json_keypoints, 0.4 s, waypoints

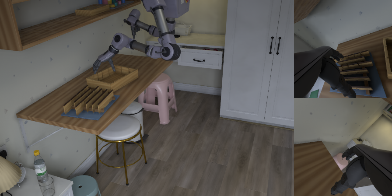R 469 -387 1115, 3 -2 -100, 45 -89 3, 92, tips 15 -7 124, 25 99 126, 5 101 125, -11 40 66, -27 38 59. L 306 367 1100, 7 -2 -100, -86 -51 -5, 96, tips 15 12 123, 26 -105 124, 5 -106 125, -16 -106 122, -40 -102 103. Base. Camera -663 1859 1757, 38 -81 -44, -92 -40 -4
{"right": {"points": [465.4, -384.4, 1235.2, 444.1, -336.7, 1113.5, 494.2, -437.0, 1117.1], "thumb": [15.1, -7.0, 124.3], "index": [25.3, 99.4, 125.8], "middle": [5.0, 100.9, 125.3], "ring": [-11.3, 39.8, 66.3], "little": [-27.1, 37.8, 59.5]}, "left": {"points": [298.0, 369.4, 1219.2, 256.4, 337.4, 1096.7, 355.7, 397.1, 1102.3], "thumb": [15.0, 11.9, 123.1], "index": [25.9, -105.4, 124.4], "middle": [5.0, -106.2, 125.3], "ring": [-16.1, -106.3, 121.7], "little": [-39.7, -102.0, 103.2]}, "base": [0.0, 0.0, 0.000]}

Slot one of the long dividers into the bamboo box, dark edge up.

{"right": {"points": [431.2, -369.7, 1213.3, 397.6, -355.7, 1092.1, 447.7, -418.0, 1097.5], "thumb": [15.2, 10.5, 124.3], "index": [23.7, 82.9, 125.7], "middle": [5.0, 83.1, 125.3], "ring": [-11.1, 39.2, 66.7], "little": [-27.0, 37.8, 59.3]}, "left": {"points": [297.9, 369.5, 1219.3, 256.3, 337.5, 1096.8, 355.6, 397.2, 1102.4]}}
